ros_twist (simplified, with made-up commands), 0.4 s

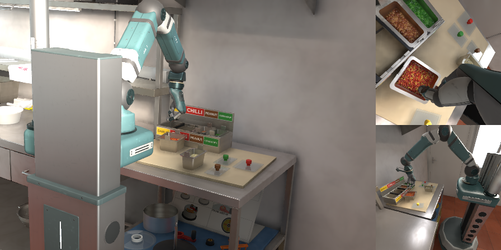R 567 134 944, -13 57 -81, -12 -82 -56, 0, tips 49 45 119, 20 43 117, 5 40 64. Base. Camera -958 -843 1395, 84 48 -25, 51 -86 5

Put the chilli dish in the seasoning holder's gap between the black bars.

twist: {linear: {x: -0.080, y: -0.027, z: -0.084}, angular: {x: 0.08, y: -0.38, z: 0.11}}
gripper: {position: 0.000}
thumb: {thumb_x: 0.000, thumb_y: 0.000, thumb_z: 0.000}
index: {index_x: 0.000, index_y: 0.000, index_z: 0.000}
middle: {middle_x: 0.000, middle_y: 0.000, middle_z: 0.000}
cmd_vel: {linear: {x: 0.000, y: 0.000}, angular: {z: 0.000}}
